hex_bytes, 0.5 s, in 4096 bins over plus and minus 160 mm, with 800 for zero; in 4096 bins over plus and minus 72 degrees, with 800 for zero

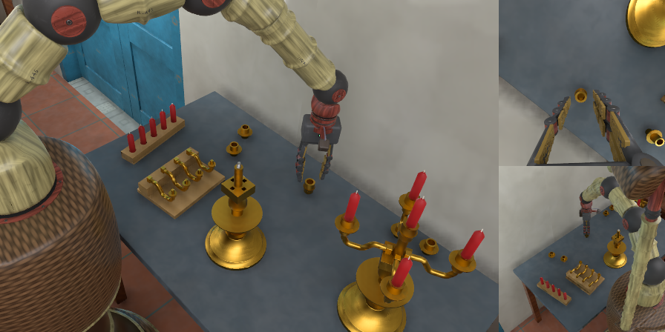R 209 878 892, -2 100 -1, -100 -2 1, 49. Base. Camera 1700, 3 70 72, 100 -4 0

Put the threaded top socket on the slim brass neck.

7F57F48498027FE7EDA1B800800800
